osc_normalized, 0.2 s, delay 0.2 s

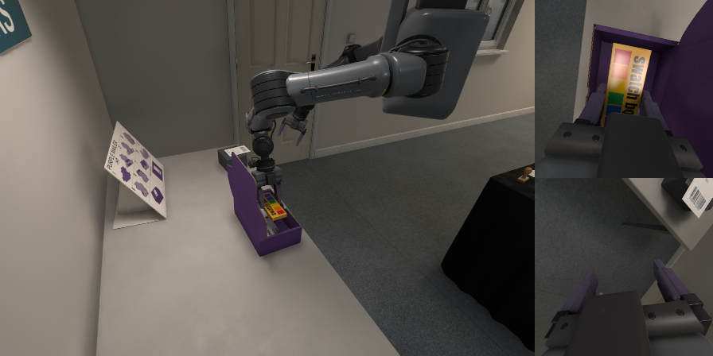R 459 -274 142, 34 -1 -94, 94 -3 34, 94. L 393 237 129, -22 23 -95, 73 69 0, 55. Base. Camera 158 1007 760, 25 -80 -55, -95 -31 2

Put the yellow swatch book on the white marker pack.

[0.000, 0.000, 0.000, 0.000, 0.000, 0.000, -0.99, 0.000, 0.000, 0.000, 0.000, 0.000, 0.000, 0.04, 0.000, 0.000, 0.000]
